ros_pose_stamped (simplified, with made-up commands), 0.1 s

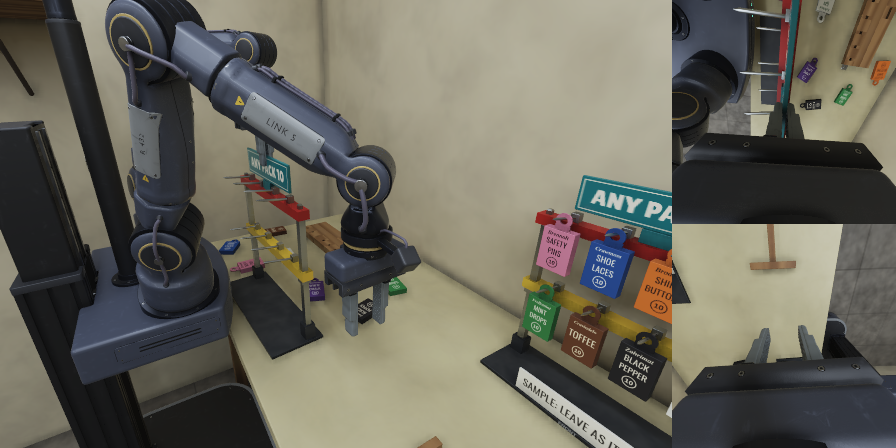R 292 -510 224, 0 0 -100, -100 -5 0, 40. L 293 -98 394, 1 1 -100, 100 6 1, 5. Base. Camera 49 -870 559, 44 81 -38, 87 -49 -2
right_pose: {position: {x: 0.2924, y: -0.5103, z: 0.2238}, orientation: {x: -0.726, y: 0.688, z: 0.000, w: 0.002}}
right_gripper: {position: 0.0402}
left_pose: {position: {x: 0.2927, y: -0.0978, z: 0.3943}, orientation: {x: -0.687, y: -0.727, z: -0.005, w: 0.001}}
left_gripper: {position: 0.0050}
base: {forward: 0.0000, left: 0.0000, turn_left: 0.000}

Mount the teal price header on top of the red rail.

right_pose: {position: {x: 0.2923, y: -0.5102, z: 0.2239}, orientation: {x: -0.726, y: 0.688, z: -0.001, w: 0.002}}
left_pose: {position: {x: 0.2934, y: -0.0976, z: 0.3937}, orientation: {x: -0.687, y: -0.727, z: -0.005, w: 0.001}}
left_gripper: {position: 0.0240}
base: {forward: 0.0001, left: 0.0001, turn_left: 0.000}
